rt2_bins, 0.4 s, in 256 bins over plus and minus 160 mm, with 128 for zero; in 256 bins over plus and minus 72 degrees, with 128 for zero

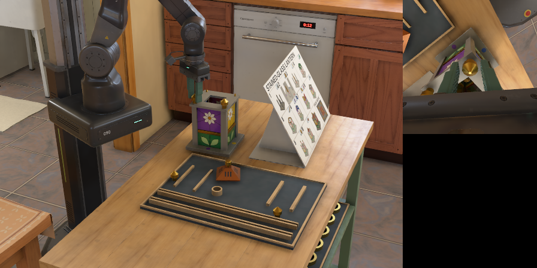R 345 172 195, 0 0 -100, -99 14 0, 34. Base. Camera 1669 -990 958, -66 59 -46, 67 74 -1

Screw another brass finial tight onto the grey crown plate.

0 128 128 127 128 128 217 176 128 128 128
